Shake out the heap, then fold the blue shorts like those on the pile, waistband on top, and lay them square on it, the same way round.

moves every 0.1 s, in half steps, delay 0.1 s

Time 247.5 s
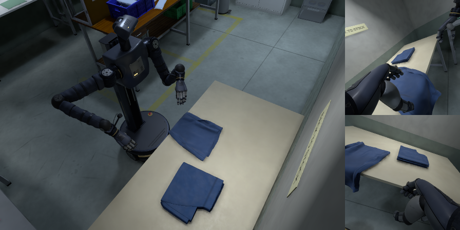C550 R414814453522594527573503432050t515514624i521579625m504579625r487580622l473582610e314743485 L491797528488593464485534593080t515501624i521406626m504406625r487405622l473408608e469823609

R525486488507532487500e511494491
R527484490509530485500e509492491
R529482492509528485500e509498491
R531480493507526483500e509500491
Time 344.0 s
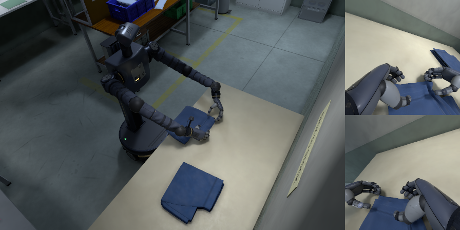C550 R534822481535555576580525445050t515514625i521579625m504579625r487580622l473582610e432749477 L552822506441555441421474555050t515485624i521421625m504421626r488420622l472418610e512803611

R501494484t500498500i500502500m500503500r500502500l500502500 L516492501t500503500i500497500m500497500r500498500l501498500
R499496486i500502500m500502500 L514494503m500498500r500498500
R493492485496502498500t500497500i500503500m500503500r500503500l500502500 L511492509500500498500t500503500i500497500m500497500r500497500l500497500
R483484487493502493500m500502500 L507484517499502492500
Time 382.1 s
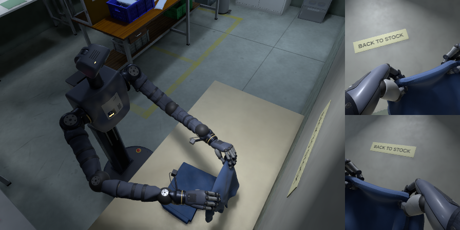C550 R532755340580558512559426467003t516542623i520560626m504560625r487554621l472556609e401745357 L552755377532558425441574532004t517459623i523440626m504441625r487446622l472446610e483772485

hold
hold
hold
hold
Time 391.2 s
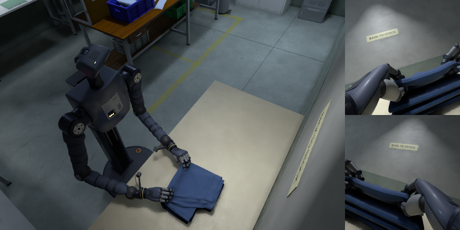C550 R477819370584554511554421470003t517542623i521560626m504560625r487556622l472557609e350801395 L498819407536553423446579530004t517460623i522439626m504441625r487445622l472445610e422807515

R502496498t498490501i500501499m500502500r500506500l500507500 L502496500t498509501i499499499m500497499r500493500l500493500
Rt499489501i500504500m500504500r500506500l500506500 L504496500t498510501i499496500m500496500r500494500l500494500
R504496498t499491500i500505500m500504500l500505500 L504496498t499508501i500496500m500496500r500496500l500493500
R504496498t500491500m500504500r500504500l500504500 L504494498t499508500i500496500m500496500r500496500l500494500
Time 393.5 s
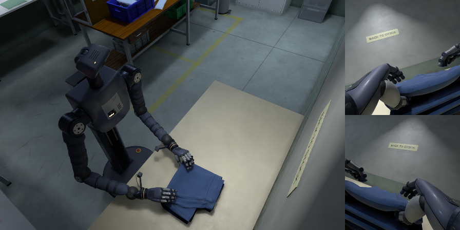C550 R479816369584554511554421470049t515515624i521579625m504579625r487579622l472582610e352800392 L500816406536553423446579530048t515484624i521422625m504422625r487421622l473418609e424807514

R494494496t500496500i500504500m500504500r500504500l500504500 L501494508t500507500i500495500m500495500r500495500
R492494495 L501494508t500506500l500497500
R492496495t501495500i500505500m500505500r500505500l501502500 L499494510t500508500i500495500m500495500r500495500l500497501
R493496493t501497500i500503500m500503500r500503500l500502500 L499494510t500503500i500496500l500495500
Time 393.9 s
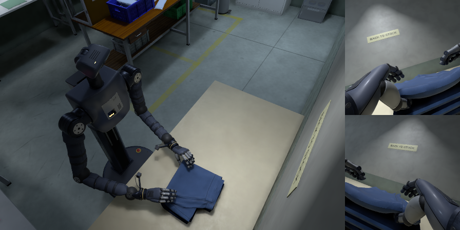C550 R478815368584554511554421470059t514510624i521583625m504584625r487584622l472587609e350799391 L501815408536553423446579529061t515492624i521416625m504416625r487415622l473415609e424807516

R488494495t500496500i500504500m500504500r500504500l500503499 L499496512m500497500r500497500l501499500
R484496497500500498500i500503500m500503500l500503499 L497498516t500501500i500497500m500497500r500497500l500497499
R482496497t500498500r500502500l500502499 L492498519t501500500
R480496496t500498500i500502500m500502500r500502500l499504499 L492496519t500501500i500498500m500498500r500498500l499497499
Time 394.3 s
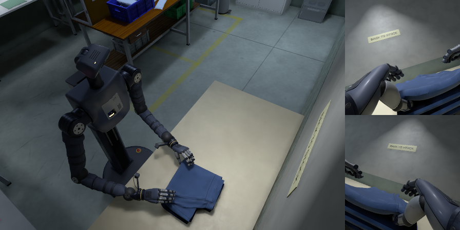C550 R476814367584553511554421470068t515505624i521588625m504588625r487589622l473588609e348799391 L500814411536553423446579530069t515496624i521412625m504412625r487411622l473411609e424807519

R476498494 L492496521
R474498494t500498500i500502500m500502500r500502500l499505498 L490496521t500501500i500498500m501498500r500498500l500498499
R474498496 L490498521
R476498496t500498500i500502500m500502500r500502500 L490498523t500502500i500498500m500498500r500498500l500498499
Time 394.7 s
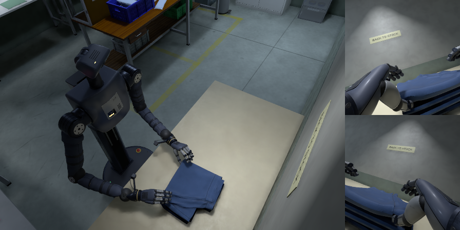C550 R471814366584553511554421470071t515504624i521590625m504590625r487591622l472591608e343798391 L498813415536553423446579530072t515497624i521410625m504410625r487409622l472408608e422806524

R478496496t500498500 L492498523l500499500
R478498498t500498500i500502500m500502500r500502500l499505498 L492498521t500502500i500498500m500498500r500498500l500498500
R480498498t500498500 L490498519
R482498497t500498500i500502500m500502500r500502500 L491498517t500502500i500498500m500498500r500498500l500499500
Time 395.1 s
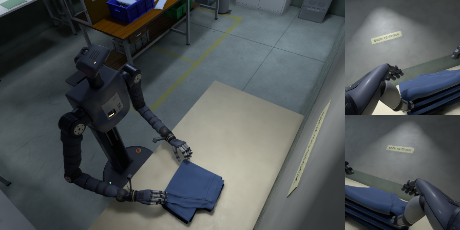C550 R466813365584553511554421470076t515501624i521592625m504592625r487593622l473591609e339797391 L496813420536553423446579530076t515499624i521408625m504408625r487407622l472405607e420806529

R484498497 L495500514
R488500499 L497500512
R494500500l500503499
hold
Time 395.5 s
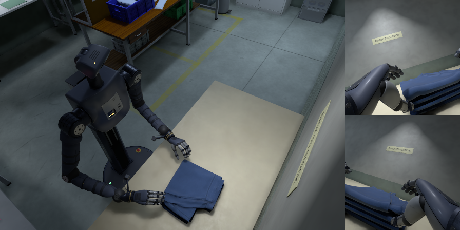C550 R462813364584553511554421470079t515500624i521594625m504594625r487594622l473593608e336796391 L495813424536553423446579530080t515501624i521406625m504406625r487406622l472405607e418805532

hold
hold
R496490500500500504500t500499500i500501500m500502500r500501500l500501499 L498488504502500502500t500501500i500499500m500499500r501499500l500499500
R492478499501500506500t500498500i500502500r500502500l500502499 L497476508503500506500t500502500i500498500m500497500r501498500l500498499
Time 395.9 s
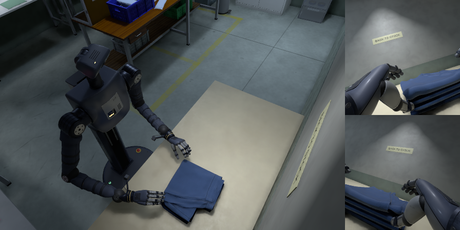C550 R462813364584553511554421470079t515499624i521594625m504594625r487594622l473595607e335796391 L495813424536553423446579530080t515501624i521406625m504406625r487405622l472404607e418805532

R488470499503500506500i500502500m500502500 L497470510503500506500m500498500r500498500
R486466501505500506500t500498500i500502500m500502500r500503500l499504498 L497466512503500506500t500502500i500498500m500498500r500498500l500498499
R486462501503500508500 L497460514505500506500t500501500
R486460499503500508500t500498500i500502500m500502500 L497458514505500506500t500501500i500498500m500498500r500498500l500497498
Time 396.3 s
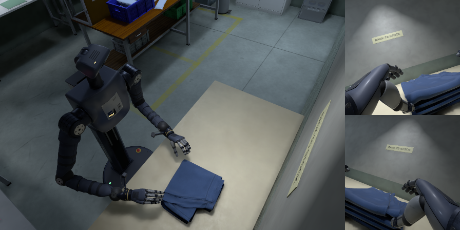C550 R459807364581557512557425468084t515497624i521596625m504596625r487597622l473595607e330790384 L494807426533557425442575532085t515503624i521404625m504404625r488403622l472404607e419805535

R486460497503500506500 L499460512503500506500t500501500
R488462497503500506500t500498500i500502500m500502500r500502500l499504498 L501464510503500508500t500502500i500498500m500498500r500498500l500497498e523498514
R492466497505500510500 L505466508507500511500i500499500l499496498e531498509
R495470494505502516500i500501500m500502500l499505498 L507470507511500513500i500499500m500498500r500498500l499495498
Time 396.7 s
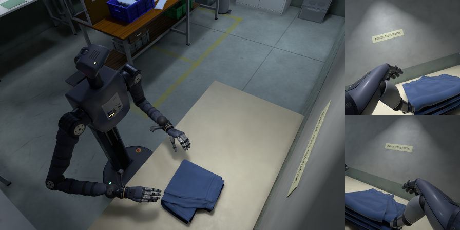C550 R456798364578561514562429466088t515495624i521599625m504598625r487599622l473595607e325780373 L494798429530561427438571534088t515505624i521401625m504402625r488401622l473405607e422804537

R495470492504502518500 L507472507513500513500
R493470489506502519500t500499500i500501500r500501500l499504498 L507470507513500513500t500501500i500499500m500498500r500498500
R491470489506502519500m500501500l500502499e507408444 L507470507513498513500m500499500
R493472489505502516500t500498500i500502500m500502500r500502500l500502499e510416455 L509472509513498513500t500502500i500498500m500499500l500499499
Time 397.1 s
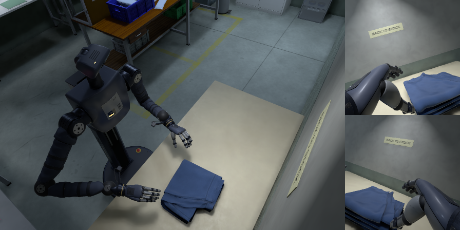C550 R455792362570570515570439462091t515494624i521600625m504600625r487600622l472599605e325762359 L495792430523570433432561540091t515506624i521400625m504400625r488399622l472400605e430804537

R493472489505504516500 L509472509513500513500i500499500m500499500r500499500
R493470491504504518500r500502499l500502499 L509470509513500513500i500499500m500498500l500498499
R493472489504502518500 L507470509513498513500r500499500
R493472489504502518500t500499500i500501500m500501500r500502500 L507472509513498513500t500501500i500499500r500498500l499496498
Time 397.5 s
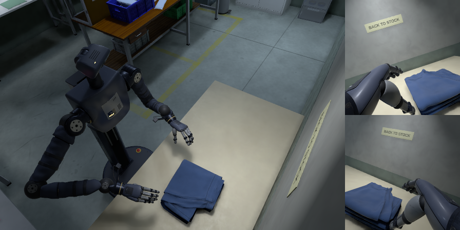C550 R453786360560578516576450458095t515492624i521602625m504602625r487602622l472601604e327745351 L497786432516579440425549545095t515508624i521398625m504398625r487398622l473401605e439804533

R493472489504502518500 L507474509513500513500m500499500
R495474490507502517500t500498500i500501500m500502500l500501499 L509474509513500513500t500501500i500499500m500498500r500498500
R497476492507502517500 L509474509513498515500
R497476494504502518500i500501500m500502500r501501500l500502499 L509476507513498515500t501502500i500499500l500499499
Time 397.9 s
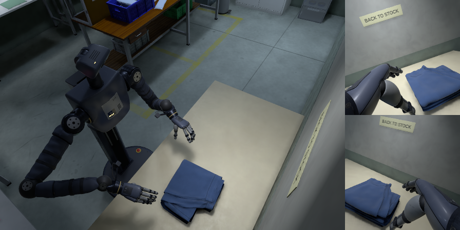C550 R451780357549585519581463455096t515490624i521603625m504603625r487604622l472602604e328737349 L498780435508585448421537548096t515509624i521397625m504397625r487396622l472398603e450802527

R495478494504502518500 L508478505513500513500r500499500
R497480494506504519500t501499499i500502499m500502500r500502500 L508480505513500513500i500498499m500499500l500498499
R497480492506504519500 L507482507513498513500r500499500
R499482492505502516500t500498499l500501499 L508484505513498513500t500502500i500498500m500498500r500499500
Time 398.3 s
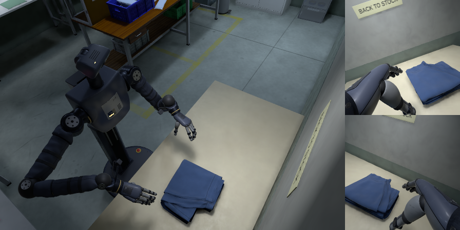C550 R449776356537590522584477452096t515490624i521603625m504605625r488605622l472603603e330734347 L499776436499590457417523550096t515511623i521396625m504396625r487395622l472399604e460798520

R499486494505502516500t500498500r500501500 L506486502513500513500
R498488496505502516500 L504486502511500513500
R500492498503502510500
L502496500502500502500
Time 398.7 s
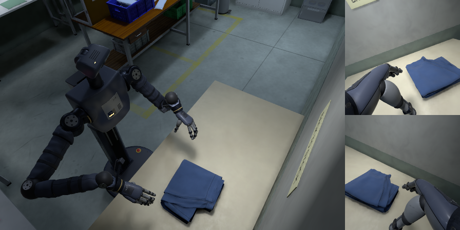C550 R448773355526593525586489450096t515487623i521601626m503606625r487607622l473601604e334733346 L500773438490593466415510551096t515513623i521396625m504394625r487394622l472396602e468794513

hold
hold
hold
R498500500
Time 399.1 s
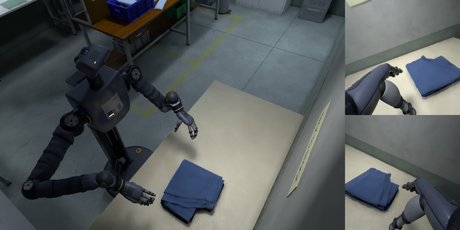C550 R448772355525594525586491449096t515488623i521601626m503606625r487607622l473601604e335733346 L501772438489594466415509551096t516512623i521396625m504394625r487394622l472396602e469793512

hold
R500500500 L498500500
hold
hold
hold
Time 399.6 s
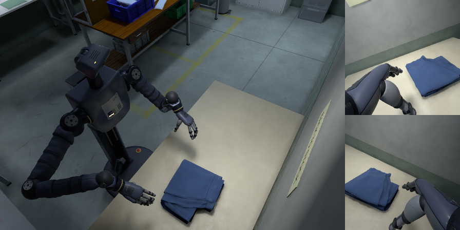C550 R448772354525594525586491449096t515488623i521601626m503606625r487607622l473601604e335733346 L500772438489594466415509551096t516513623i521396625m504394625r487394622l472396602e468793512

hold
L500500502
hold
hold
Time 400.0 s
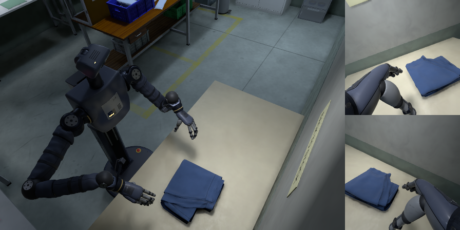C550 R448772354525594525586491449096t515488623i521601626m503606625r487607622l473601604e335733346 L500772438489594466415509551096t516513623i521396625m504394625r487394622l472396602e468793512

hold
hold
hold
hold
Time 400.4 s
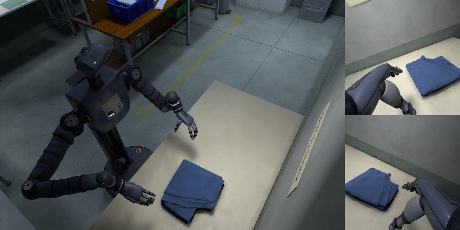C550 R448772354525594525586491449096t515488623i521601626m503606625r487607622l473601604e335733346 L500772438489594466415509551096t516513623i521396625m504394625r487394622l472396602e468793512

done
